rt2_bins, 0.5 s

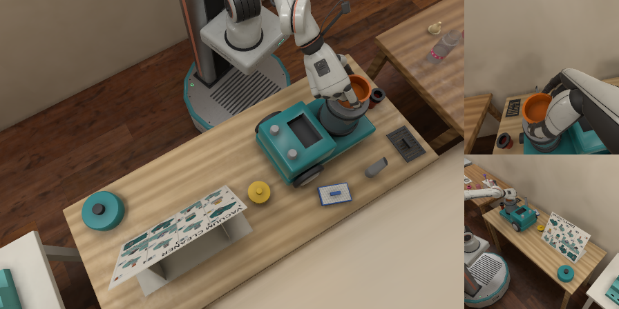R 608 -99 285, 41 50 -76, 76 -65 -1, 57, tips 21 13 177, 22 118 178, 9 64 89, -15 61 79, -31 60 72. Base. Camera 715 -697 1133, -26 22 -94, 73 69 -4

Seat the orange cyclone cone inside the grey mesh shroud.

0 127 127 120 149 139 128 177 128 128 128 128 128 128 128 128 128 128 128 128 128 128 128 128 128 128
